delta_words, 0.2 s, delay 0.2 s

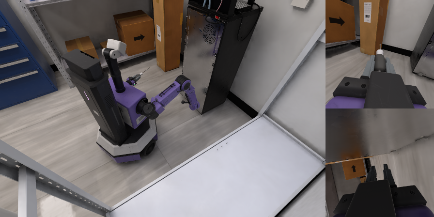R 237 1091 1086, -4 41 91, 19 90 -39, 23. L -288 1021 1329, 60 0 80, 80 5 -60, 29. Base. Camera 1312, -2 76 65, 100 3 0

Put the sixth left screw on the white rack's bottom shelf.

R left 48 up 12 away 114 tipaway 15 cw 8 tipleft 6 L right 0 tipaway 0 close 10
